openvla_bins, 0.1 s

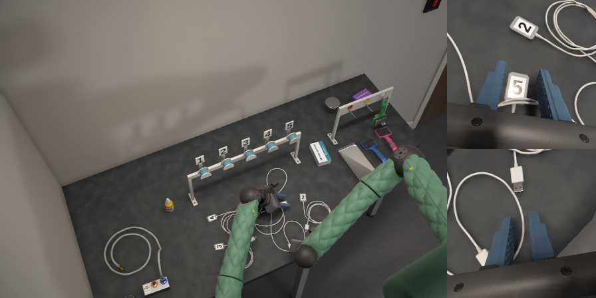R 332 376 1964, 15 -8 98, 98 14 -14, 18. L 264 224 2060, 75 16 64, 31 77 -55, 37. Camera 1860, -4 -57 -82

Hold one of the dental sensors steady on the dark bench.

129 129 129 128 128 128 42 129 128 129 128 128 128 86
